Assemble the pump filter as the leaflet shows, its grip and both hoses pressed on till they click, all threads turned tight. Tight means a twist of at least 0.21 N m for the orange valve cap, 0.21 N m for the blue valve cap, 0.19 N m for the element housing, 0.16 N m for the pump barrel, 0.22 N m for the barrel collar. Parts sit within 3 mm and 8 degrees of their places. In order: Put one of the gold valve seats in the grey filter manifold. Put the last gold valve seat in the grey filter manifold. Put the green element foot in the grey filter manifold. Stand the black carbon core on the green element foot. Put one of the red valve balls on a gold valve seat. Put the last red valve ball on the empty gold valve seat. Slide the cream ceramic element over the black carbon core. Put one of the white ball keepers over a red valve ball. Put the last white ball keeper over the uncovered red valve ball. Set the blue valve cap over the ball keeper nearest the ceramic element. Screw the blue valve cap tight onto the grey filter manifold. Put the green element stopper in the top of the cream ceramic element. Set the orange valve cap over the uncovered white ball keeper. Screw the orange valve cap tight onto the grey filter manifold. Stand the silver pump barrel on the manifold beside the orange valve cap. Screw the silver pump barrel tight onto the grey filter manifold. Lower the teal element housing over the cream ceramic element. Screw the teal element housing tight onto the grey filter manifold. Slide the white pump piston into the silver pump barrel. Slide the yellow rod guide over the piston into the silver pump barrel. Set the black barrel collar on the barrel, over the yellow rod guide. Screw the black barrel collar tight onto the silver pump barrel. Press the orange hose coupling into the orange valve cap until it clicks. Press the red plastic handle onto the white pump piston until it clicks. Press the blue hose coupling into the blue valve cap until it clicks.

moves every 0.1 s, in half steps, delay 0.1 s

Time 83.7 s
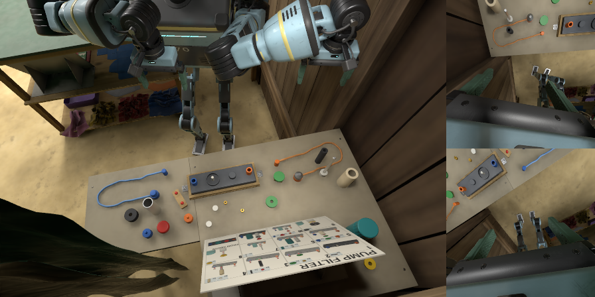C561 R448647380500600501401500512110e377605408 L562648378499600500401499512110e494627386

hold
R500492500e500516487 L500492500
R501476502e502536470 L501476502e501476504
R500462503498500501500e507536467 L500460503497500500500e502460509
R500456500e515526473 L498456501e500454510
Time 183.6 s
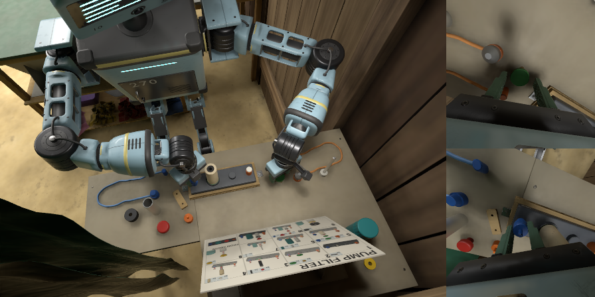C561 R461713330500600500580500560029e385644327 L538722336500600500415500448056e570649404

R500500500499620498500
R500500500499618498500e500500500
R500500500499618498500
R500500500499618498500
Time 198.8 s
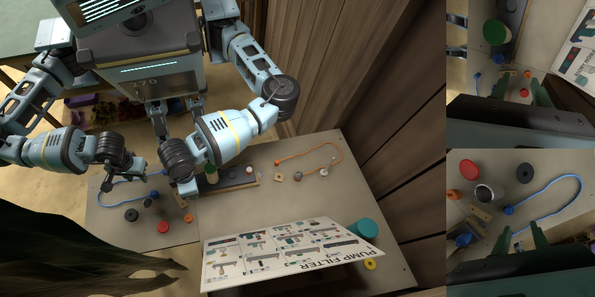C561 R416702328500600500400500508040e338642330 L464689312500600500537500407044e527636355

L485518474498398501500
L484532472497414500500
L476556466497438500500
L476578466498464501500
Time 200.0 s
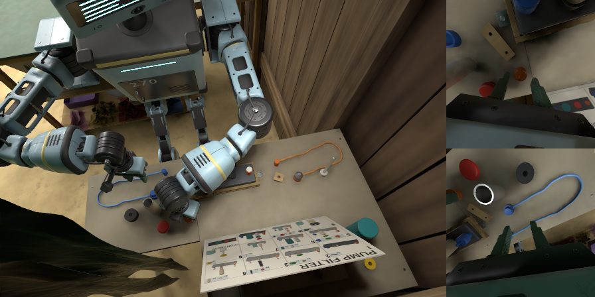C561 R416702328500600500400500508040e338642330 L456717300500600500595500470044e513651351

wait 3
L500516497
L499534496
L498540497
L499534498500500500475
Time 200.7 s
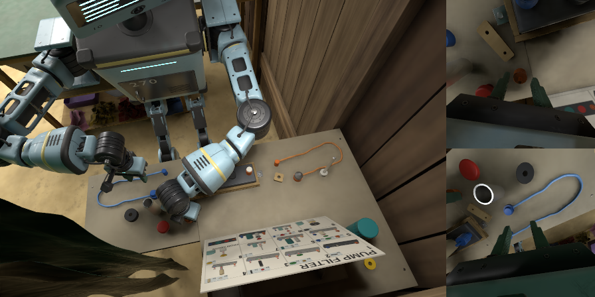C561 R416702328500600500400500508040e338643330 L456722300500600500595500470044e512653351

L500520500
R502500499500498500500 L500508500500498500500
R504498492500486500500
R509496483500470500500
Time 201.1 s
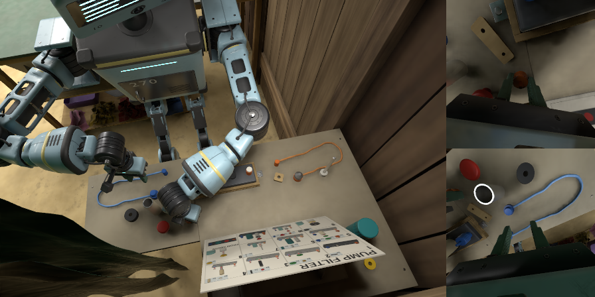C561 R416702328500600500400500507040e338642330 L456725300500600500596500470029e511656351

R514492472500450500500
R516490465500434500510
R519492463500422500500e524488492
R521494461498414501500 L500498500
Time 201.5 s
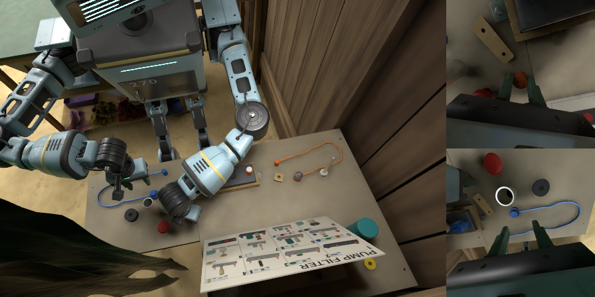C561 R419700322500600500406500466050e341642329 L456725300500600500596500471029e511656351

R519494463498412501500 L500482500e503482498
R519494465501414502500 L503458500
R519498465501432502500 L512428509
R519504465500452500500 L529410521500498500500
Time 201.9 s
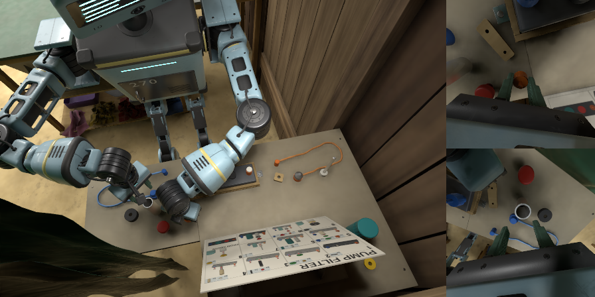C561 R423699314500600501444500417050e347640328 L457719300500600500596500471029e512652351

R515512473499474498500 L555410538500490500500
R509520483 L577426557500478500500
R504514492 L593448567502470499500
L602464573503466500500
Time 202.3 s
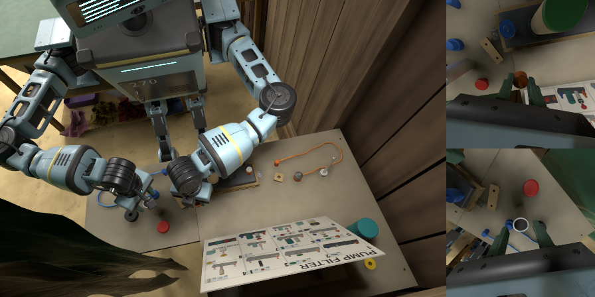C561 R426702308500600500458500409050e351642327 L469701309500600499598500481029e527643355

R500500500498500501500 L606474575503468500500
L607480576503468500500
L606488578503462500500
L603500575500458500500e586494598
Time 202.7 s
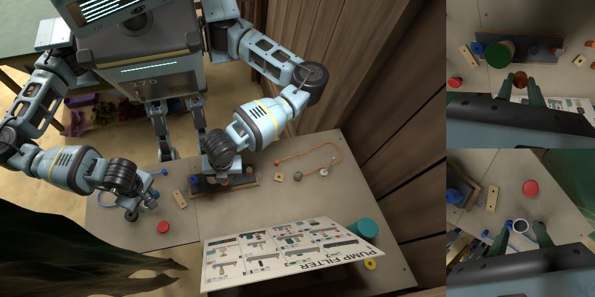C561 R426702308500600500458500409050e351642327 L492696325500600500600500505029e549640370

L591524566500472500500
L572546553
L543552533
L517542512
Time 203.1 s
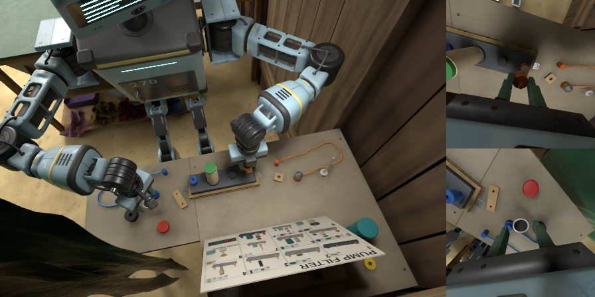C561 R426702309500600500458500409050e351642327 L509702338500600500598500522029e564641390

L504524502
hold
L500500500500498500500
L500500500
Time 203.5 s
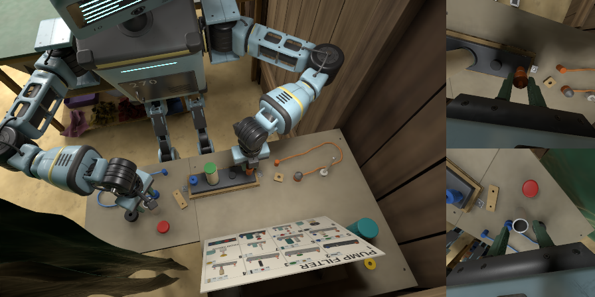C561 R426702308500600500458500409050e351642327 L510707339500600500598500522029e565644392

hold
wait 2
L500502500
L500506500
L500512500
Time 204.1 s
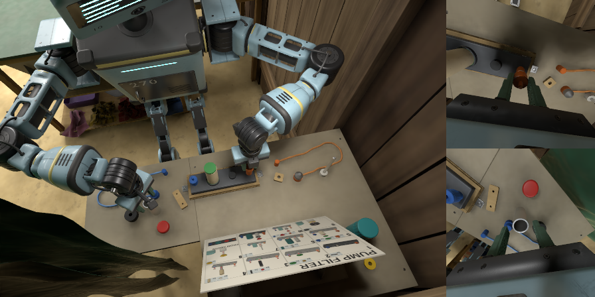C561 R426702308500600500458500409050e351642327 L510707339500600500597500522029e565644392

L500514500
L500512500508500501500
L502508499515500503500
L500506497512500503500
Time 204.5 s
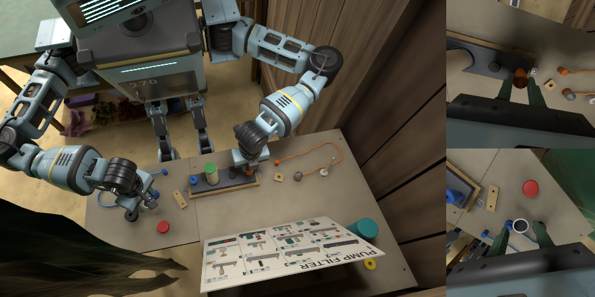C561 R426702308500600500458500409050e351642327 L510709339499600504597500522029e565645391

L499506498
R500500500 L500504503
hold
L500504503497500500500
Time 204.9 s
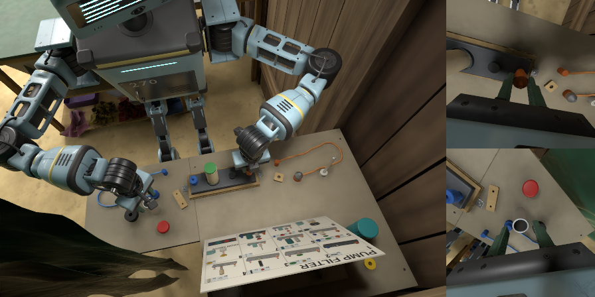C561 R426702308500600500458500409050e351642327 L510710339499600508597500522029e564646389

L500504503494500499500
L501502502490500497500
L500502500488500497500
L499506498
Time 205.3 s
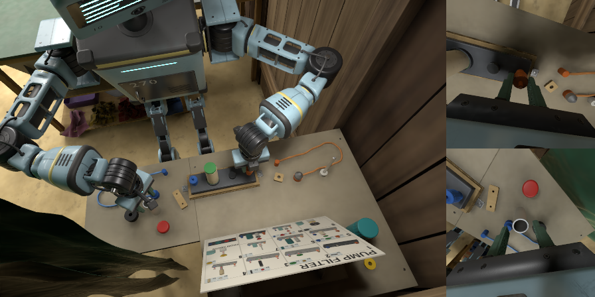C561 R426702308500600500458500409050e351642327 L510711339500600502597500522029e565646391

L499508498
hold
hold
L502504499500548500500e500492500
L502504499500594500500
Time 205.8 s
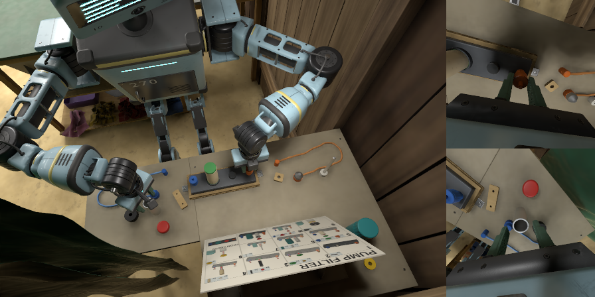C561 R426702308500600500458500409050e351642327 L510711339500600500597500522029e565646391

L502504499502612499500
L502504499502612499500
L500504497502614499500e500492497
L500504497502614499500
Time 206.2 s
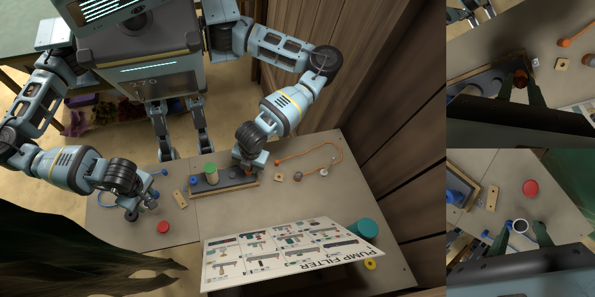C561 R426702308500600500458500409050e351642327 L510712339500600500586500450029e565645391

L500504497502614499500
L500504500502614499500
L500504500502614499500
L500504500502614499500e498492497
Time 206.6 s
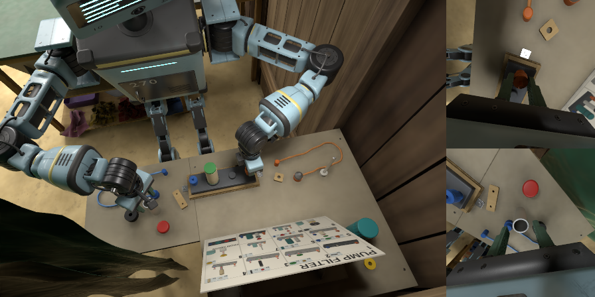C561 R426702308500600500458500409050e351642327 L511712339500600499519499402029e565644391

L500504500503614500500
L500504500503614500500
L498504501502614499500
L498504501502614499500e499492496
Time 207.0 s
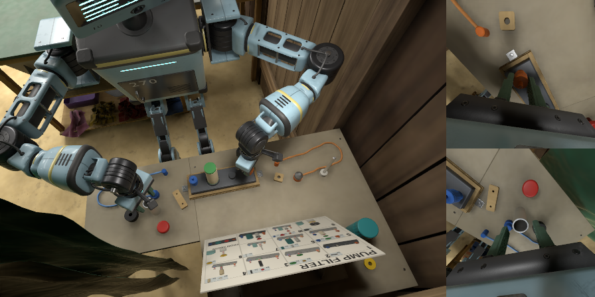C561 R426702308500600500458500409050e351642327 L510712339499600499439499421029e565643391

L498504501503612498500
L498504501503612498500
L498504501503614498500
L498504501502606499510
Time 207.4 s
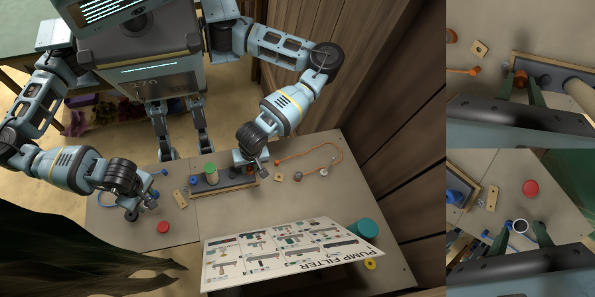C561 R426702308500600500458500409050e351642327 L510712339499600500400499492029e565642391

L500504503502566499509
L500502500500514497500e496496495
L500500500499452498500
L500500500498406501500
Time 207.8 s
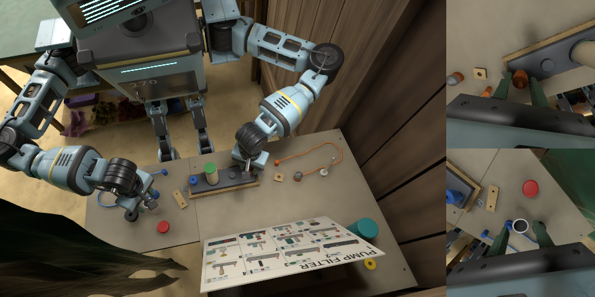C561 R426702308500600500458500409050e351642327 L510712339500600500408500540038e565642390

L501502502498386501500e501502502
L502498499500382500500
L500498500500380500500
L500500500498380501500e502500503
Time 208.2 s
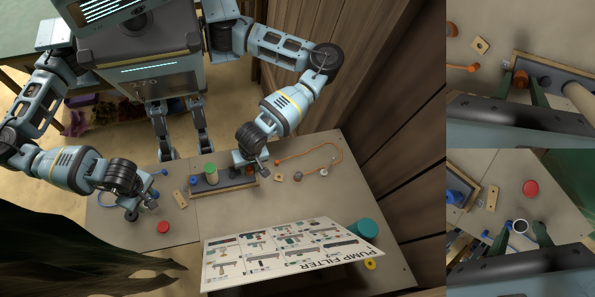C561 R426702308500600500458500409050e351642327 L510712339500600500407500464038e565642391

L500502500498382501500
L500500500498382501500
L500500500500382500500
L500500500498382501500e501500502
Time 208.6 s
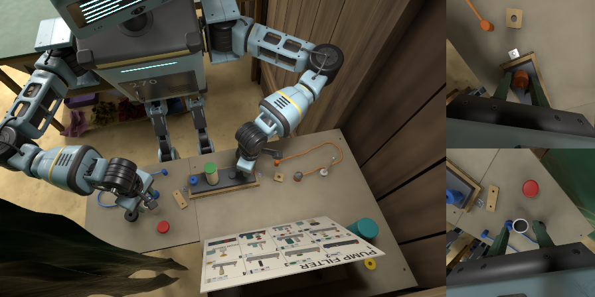C561 R426702308500600500458500409050e351642327 L510712339500600500469500405038e565643391

L500500500498380501500
L500500500500380500500
L500500500500382500500
L500500500499382498500e500504500
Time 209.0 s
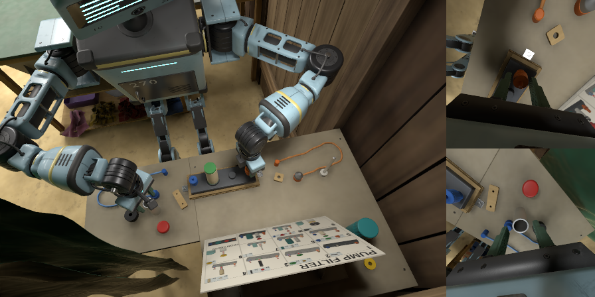C561 R426702308500600500458500409050e351642327 L510712339500600500554500416038e565644391

L500500500497382500500
L500500500498380501500
L501502502498380501500e502500503
L500500500500382500500
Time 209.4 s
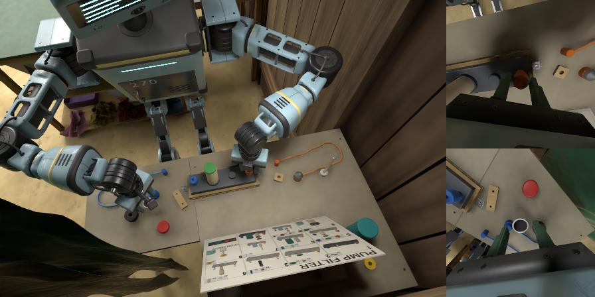C561 R426702308500600500458500409050e351642327 L510712339500600500599500489038e565646391

L500500500500382500500
L500500500498382501500
L500500500498382501500e498504501
L500500500500382500500
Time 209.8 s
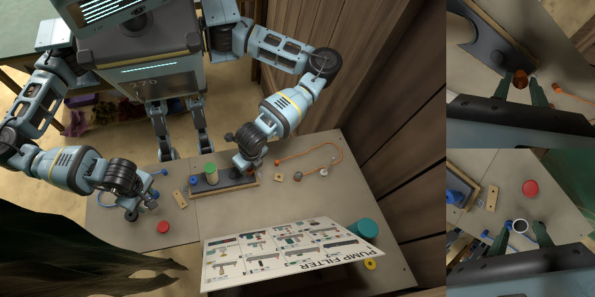C561 R426702308500600500458500409050e351642327 L510712339500600500571500570038e565647392

L500500500500380500500
L498502501498388501483e500504500
L500500500498432501500
L500500500500486500500
